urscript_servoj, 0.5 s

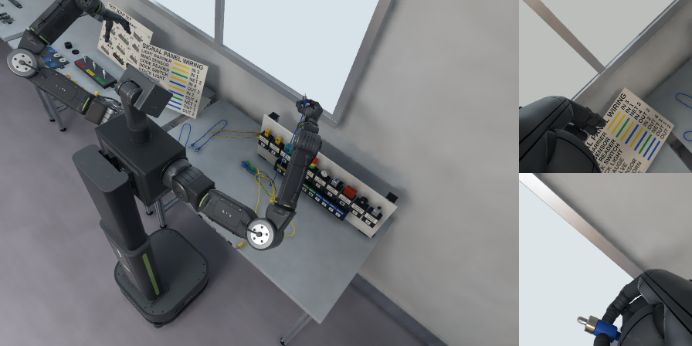R joints -3 94 44 105 118 -47 88, 469 -327 669, 38 92 -6, 91 -39 -17, 2, tips 14 28 90, 15 48 92, 5 38 53, -9 36 47, -18 35 43. L joints 48 132 -14 105 130 -81 2, 289 443 587, 0 0 -100, -100 0 0, 81, tips 13 10 103, 18 -89 104, 3 -90 105, -11 -90 102, -24 -88 86. Torso joints 797. Base. Camera -333 -715 1390, 52 32 -79, 65 -75 13
servoj([-0.0479, 1.6442, 0.7645, 1.8382, 2.0583, -0.8120, 1.5310]) # right
rq_move(248) # right
set_thumb([0.014, 0.028, 0.090]) # right
set_index([0.015, 0.048, 0.092]) # right
set_middle([0.005, 0.038, 0.053]) # right
set_ring([-0.009, 0.036, 0.047]) # right
set_little([-0.018, 0.035, 0.043]) # right
servoj([0.8325, 2.2990, -0.2417, 1.8248, 2.2689, -1.4112, 0.0344]) # left
rq_move(0) # left
set_thumb([0.013, 0.010, 0.103]) # left
set_index([0.018, -0.089, 0.104]) # left
set_middle([0.003, -0.090, 0.105]) # left
set_ring([-0.011, -0.090, 0.102]) # left
set_little([-0.024, -0.088, 0.086]) # left
set_torso([0.797])
set_base([0.000, 0.000, 0.0000])

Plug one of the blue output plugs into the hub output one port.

servoj([-0.1075, 1.7928, 0.8689, 1.6864, 2.1739, -0.8495, 1.5092]) # right
rq_move(255) # right
set_thumb([0.016, 0.041, 0.084]) # right
set_index([0.018, 0.036, 0.085]) # right
